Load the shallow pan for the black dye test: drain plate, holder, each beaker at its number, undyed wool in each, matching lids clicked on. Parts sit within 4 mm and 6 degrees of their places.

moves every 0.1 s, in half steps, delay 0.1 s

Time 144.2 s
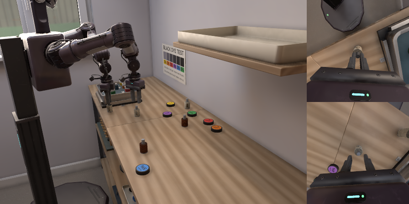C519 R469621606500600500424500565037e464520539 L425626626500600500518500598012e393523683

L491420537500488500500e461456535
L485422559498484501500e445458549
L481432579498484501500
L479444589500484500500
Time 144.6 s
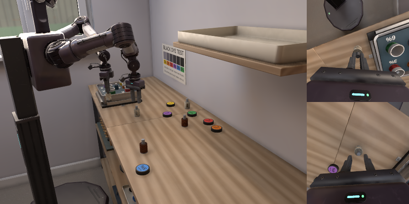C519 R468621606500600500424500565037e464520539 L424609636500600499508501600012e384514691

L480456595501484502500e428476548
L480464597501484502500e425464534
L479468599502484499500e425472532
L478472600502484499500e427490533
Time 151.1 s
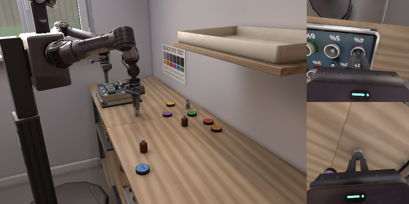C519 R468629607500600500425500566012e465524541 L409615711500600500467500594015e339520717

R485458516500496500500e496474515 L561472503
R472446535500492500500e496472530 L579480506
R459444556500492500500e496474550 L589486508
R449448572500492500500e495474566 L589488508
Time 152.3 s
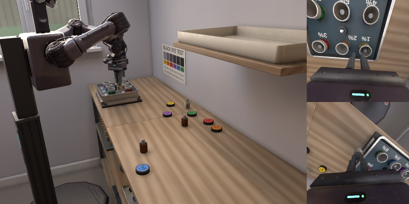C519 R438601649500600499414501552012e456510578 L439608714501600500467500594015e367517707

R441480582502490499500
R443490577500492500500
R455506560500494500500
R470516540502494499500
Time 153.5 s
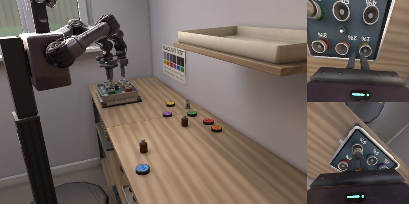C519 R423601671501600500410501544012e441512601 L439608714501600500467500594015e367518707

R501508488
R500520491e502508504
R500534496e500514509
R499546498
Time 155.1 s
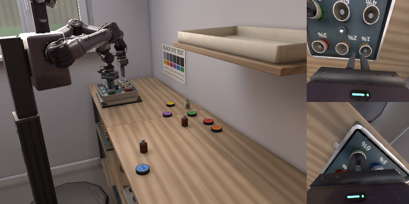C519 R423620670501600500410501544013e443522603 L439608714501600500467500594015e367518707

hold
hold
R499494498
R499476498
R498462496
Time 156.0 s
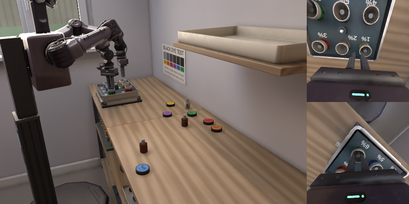C519 R423615669501600500410500544015e442519602 L439608714501600500467500594015e367518707

hold
hold
hold
R500498496
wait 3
R498480496
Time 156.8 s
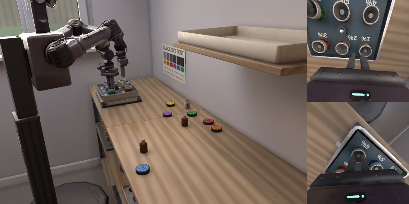C519 R423615669500600500410500544015e443519602 L439608714501600500467500594015e367518707

R498462496
R498458496
R498464496
R498480496
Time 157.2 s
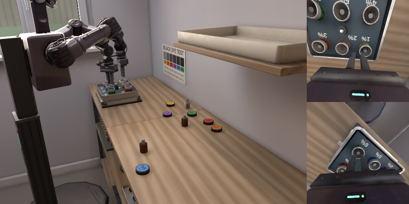C519 R423608669501600500410500544015e442516601 L439608714501600500467500594015e367518707

hold
hold
B500500501
B499499507
B498497519
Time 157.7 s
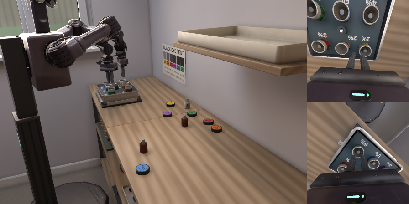C519 R423607670500600500410500544015e442514601 L439608715501600500467500594015e367518707

B497494533
B496492544
B495490554
B494489563
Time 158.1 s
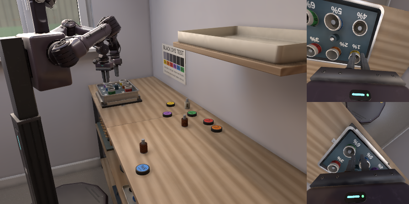C519 R414607674500600500406500533015e441514607 L424608721501600500456500590015e356518706

B494488569
B494488571
B493488572
B493488570
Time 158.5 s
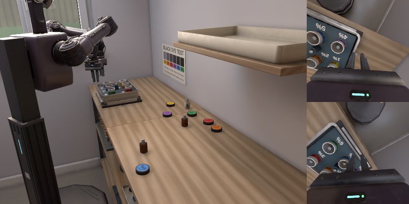C519 R394607681500600500401500512015e436514620 L395608728501600500438500579015e332518699

L500498496 B494488565
B495490558
B496492550
R502500499498500501500 B496493539
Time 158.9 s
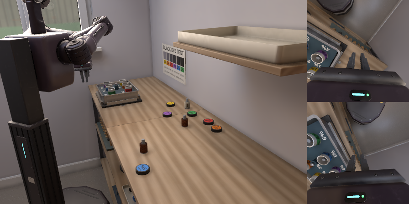C519 R378607682501600500400501495015e428514632 L370608729501600500425500566015e310518688

B497495527
B499498513
hold
hold
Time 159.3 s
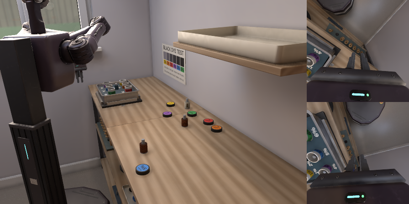C519 R370607683500600499401500486015e424515637 L357608728501600501420500560015e302518682

hold
hold
hold
R534498487500506500521
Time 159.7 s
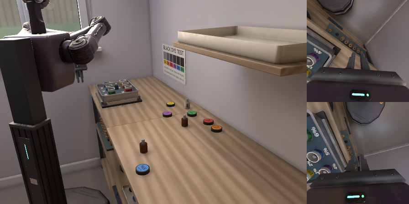C519 R370607683500600499401500486015e424515637 L358608729500600500420500560015e302518682

R568500480500512500500
R592502476500516500500
R604502477500518500500e582498467
R606502478500518500500e579496462
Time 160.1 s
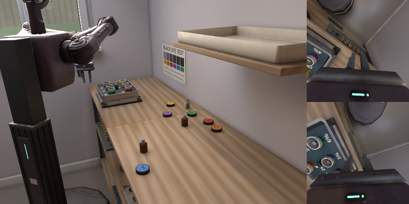C519 R386607679500600499400500496036e436515633 L358608729500600500420500560015e302518682

R605500481500518500500e573498458
R606500482500518500500e568502456
R609502483500518500500e563504454
R609502483500520500500e555502453
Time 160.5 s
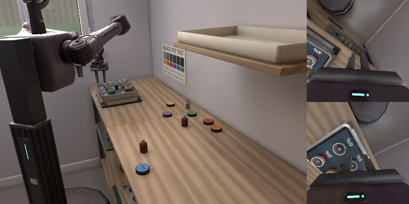C519 R409608676500600500400500510036e453514623 L358608729500600500420500560015e302518682

R608502482499520498500
R607502480499518498500
R606502478500518500500
R606502476500518500500
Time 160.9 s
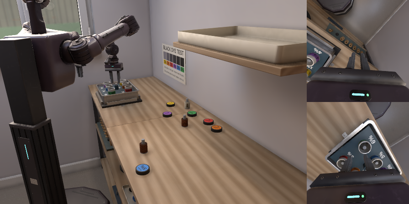C519 R434608672500600499403500524036e466515611 L358608729500600500420500560015e302518682

R605502474502518499500e532508455
R603504471501518497500e528504454
R602502469499520498500e524506456
R601504465500520500500e522508457
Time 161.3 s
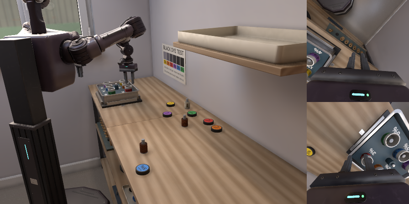C519 R458609666500600500408500538036e475517599 L358608729500600501420500560015e302518682

R602504463500518500500
R600504459499518498500
R596504456499520498500
R596504454502518499500
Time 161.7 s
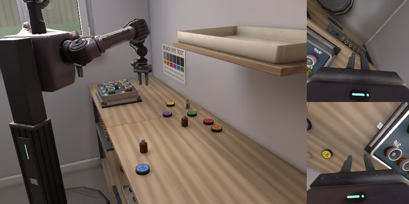C519 R478610659500600500413500550036e480519588 L358608729500600501420500560015e302518682

R594506451500518500500e510510469
R593506449499518498500e505506478
R593504449499518498500e505508482
R592506447499520498500e505512487
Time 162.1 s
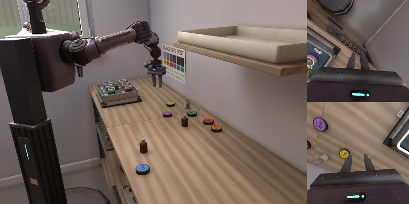C519 R502612647500600500422500563036e483522579 L358608728500600501420500560015e302518682

R592508447499520498500e504514494
R593510449500518500500e502518505
R591510450500518500500e502522514
R590514452499518498500e500524529
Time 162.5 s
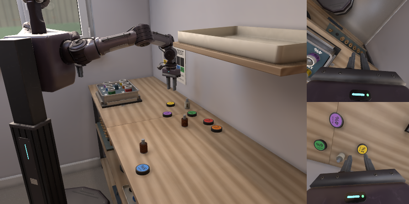C519 R524615636499600500433499574036e484525576 L358608728500600501420500560015e302518682

R588516458501518497500e497524546
R571520468501516497500e494534553
R550522479499510498500
R524514489499506498500
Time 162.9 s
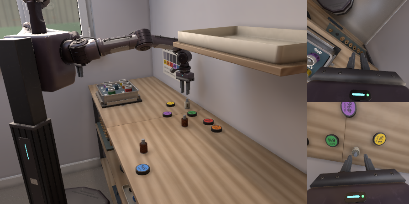C519 R542619628499600500443500582036e484531583 L358608729500600501420500560015e302518682

hold
hold
hold
hold
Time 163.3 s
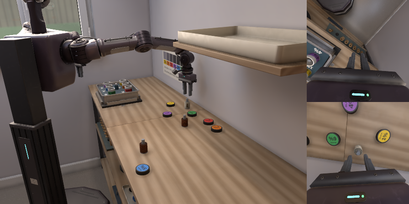C519 R544620627500600500444500583036e483533586 L358608729500600501420500560015e302518682

R497498497
R494498496
R492498497
R492498497
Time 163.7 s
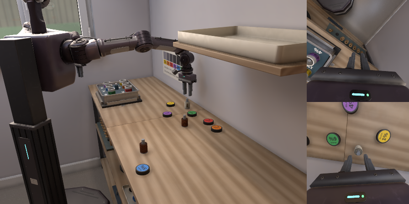C519 R544621627500600500444500583036e483533586 L358608729500600501420500560015e302518682

hold
R495496498
hold
R495502498
R493516499
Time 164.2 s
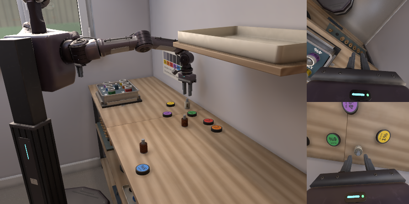C519 R544621627500600500444500583036e483533585 L358608729500600501420500560015e302518682

R493526499
R493526499
R495522498
R495516498
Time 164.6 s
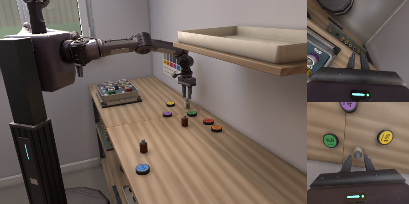C519 R543626627500600500444500583036e483535586 L358608729500600501420500560015e302518682

R496508500
hold
hold
hold
hold
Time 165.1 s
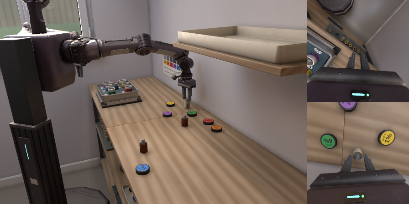C519 R543629628500600500444500583036e483537586 L358608729500600501420500560015e302518682

hold
R497494497
hold
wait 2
R495498498501500502464
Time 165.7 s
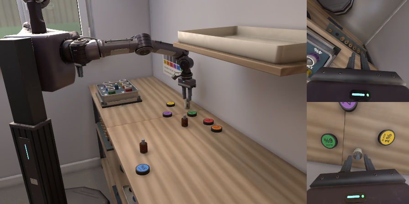C519 R544628628500600500444500583036e483537586 L358608729500600501420500560015e302518682

hold
hold
hold
hold
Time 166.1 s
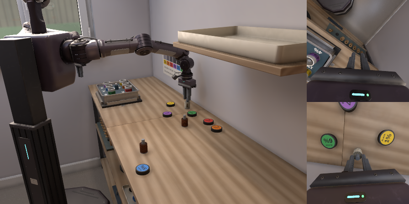C519 R543628628499600500444499583024e483537587 L358608729500600501420500560015e302518682

hold
R495492498
R494482496
R487470501499498498500
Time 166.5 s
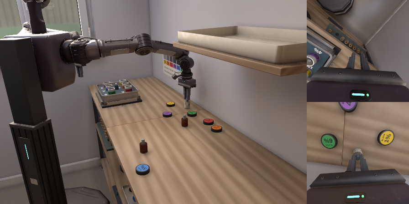C519 R543627628499600500444499583013e483537587 L358608729500600501420500560015e302518682

R472460515499494498500
R451454531500492500500
R431454542500490500500
R422460551500488500500
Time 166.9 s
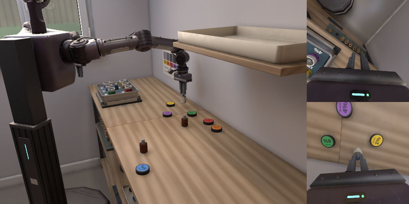C519 R538620631500600500441500581013e484532582 L358608728500600501420500560015e302518682

R419464554500488500500e495478509
R418468557501488502500e492478517
R416470558501488502500e492484526
R416472556500488500500e491486533
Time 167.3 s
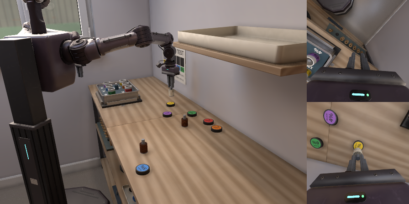C519 R518612645500600500433500574013e483527581 L358608729500600500420500560015e302518682

R416472556500488500500e488484536
R416474556500488500500e485484544
R416474558501488502500e480476549
R416476558501488502500e476474553
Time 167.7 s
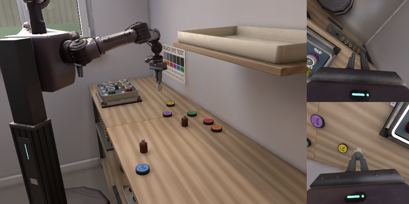C519 R502607657500600500427500568013e481523587 L358608729500600501420500560015e302518682

R416478556500488500500e474480554
R416478556500490500500e467476559
R415480559500488500500e462476561
R416480558500488500500e459484560
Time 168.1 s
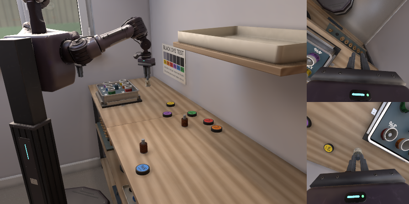C519 R482601672500600500420500560013e476517597 L358608729500600501420500560015e302518682

R416482558501488502500e458492561
R416484558501488502500e454496563
R416488556500488500500e446492564
R416490556502488499500e437488564
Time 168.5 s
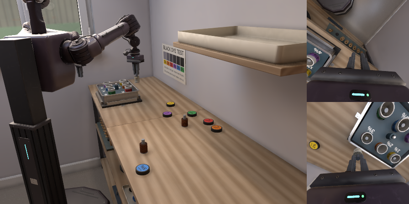C519 R463598685499600500415500553013e467514610 L358608729500600501420500560015e302518682

R416494558502488499500e432496564
R425500552500490500500e436508558
R440512538500492500500e449516547
R462516524500494500500e464518532
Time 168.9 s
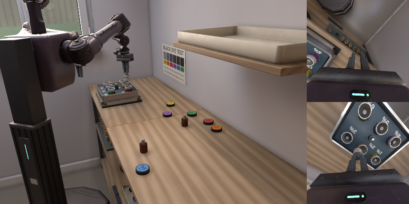C519 R446598698500600500411500545013e453512623 L358608729500600501420500560015e302518682

R485512507
R499506498
R502502495503500501500
hold
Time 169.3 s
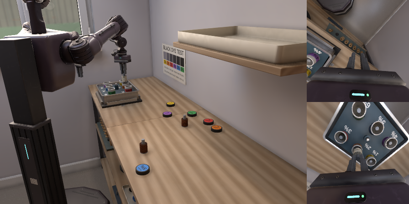C519 R442600700500600500410500544013e449514626 L358608729500600500420500560015e302518682

hold
hold
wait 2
R503500497
hold
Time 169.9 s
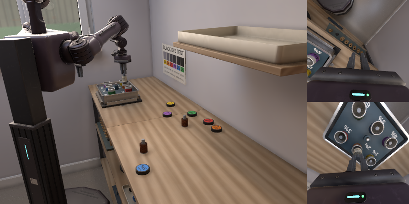C519 R442600700500600500410500544013e450514626 L358608729500600500420500560015e302518682

hold
R500500496
R503504497
R505512496
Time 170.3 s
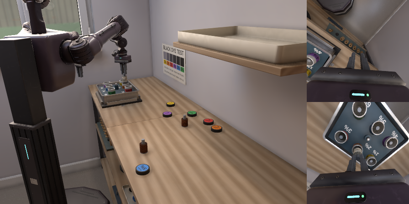C519 R443601700500600500410500544013e450515626 L358608729500600500420500560015e302518682

R502524495
R500534496
R501544497
R501552497
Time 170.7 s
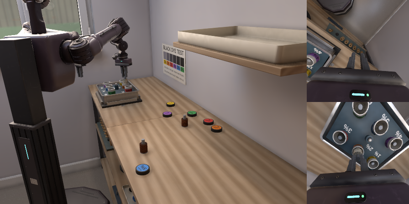C519 R443607700500600500410500544013e451517626 L358608729500600500420500560015e302518682

R500554496
R498552496
R498534496
R498516496
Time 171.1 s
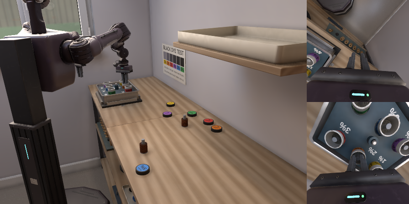C519 R444619700500600500410500544013e452524628 L358608729500600500420500560015e302518682

R500504496
hold
hold
hold
R500500496498500501510
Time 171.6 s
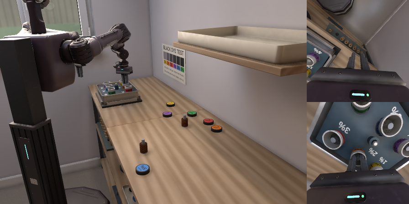C519 R444620700500600501410499544013e452526628 L358608729500600501420500560015e302518682

R500500496500500500503
hold
hold
hold
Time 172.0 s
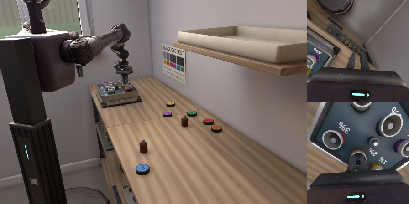C519 R444620700499600501410499544013e452526628 L358608729500600500420500560015e302518682

R499498498
R499486498e486494508
R498468496e488480503
R500464496
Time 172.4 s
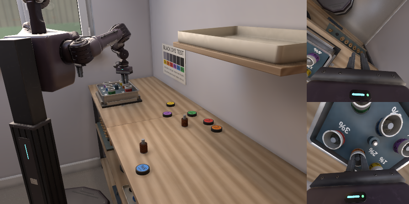C519 R444619700499600500410499544016e452525628 L358608729500600500420500560015e302518682

hold
hold
R499500498
R499498498
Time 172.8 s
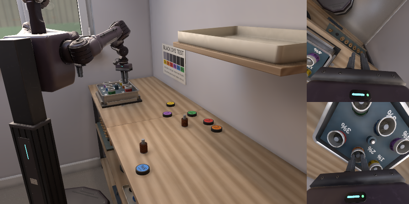C519 R444615700500600501410499544016e452522627 L358608729500600501420500560015e302518682

R507490490500500500540
R521474479502498499540
R543472463504498498540
R567484445504498498540
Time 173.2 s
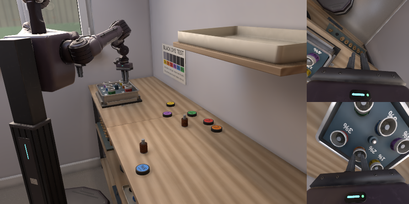C519 R446612698500600501410500543016e454520625 L358608729500600500420500560015e302518682

R580500435504498498540
R583508431504498498537e553494438
R581514432504498498500e551506437
R579516433503498497500e550520436
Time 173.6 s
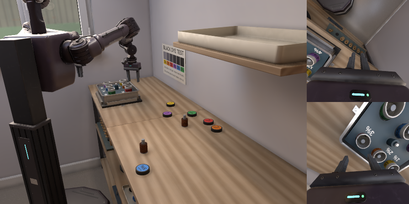C519 R462612685501600504409499542067e467517611 L358608729500600501420500560015e302518682

R581518432503498497500
R579520433504498498500e539526436
R579522433505498498500e536530433
R580522435505498498500e527526439
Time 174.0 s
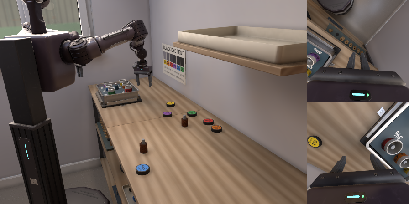C519 R478615672503600507408500540075e478522595 L358608729500600500420500560015e302518682

R578524436504496498500e522528442
R578524436503496497500e518534443
R578526434503498497500
R576526435505498498500
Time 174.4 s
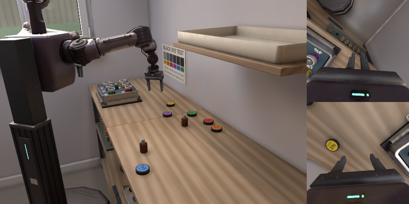C519 R499622656504599511407500538075e484528579 L358608728500600501420500560015e302518682

R577526437505498498500
R577526437504498498500
R568524443503498497500
R554520455503500497500e502524481
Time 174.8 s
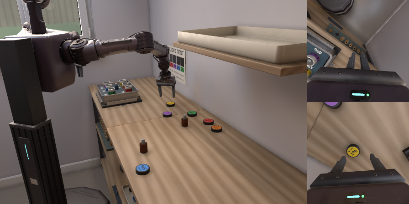C519 R517628642505599514407499536075e486533568 L358608728500600501420500560015e302518682

R533510472504500498500
R511502486
hold
hold
